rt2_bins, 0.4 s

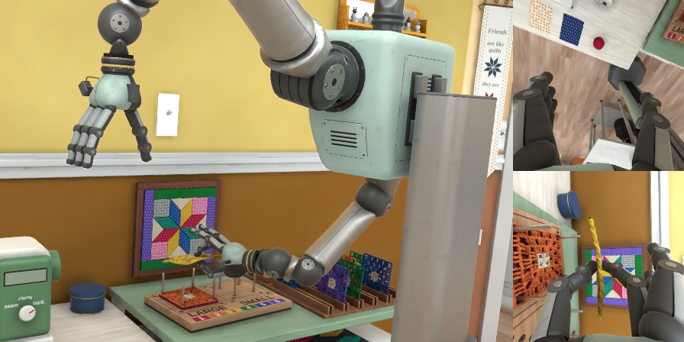R 561 -33 154, 97 19 -14, 15 1 99, 1, tips 0 -10 145, 23 78 145, 0 9 146, -23 81 144. L 341 446 484, 0 0 -100, 0 -100 0, 126, tips 0 76 145, 23 -74 147, 0 -74 147, -23 -74 147. Base. Camera -561 1167 635, 61 -78 -14, -77 -63 8

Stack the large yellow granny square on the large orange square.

0 130 133 108 133 121 121 255 128 128 128 128 128 128 128 128 128 128 128 128 128 128 128 128 128 128 0 128 128 128 128 128 128 128 128 128 128 128 128 128 128 128
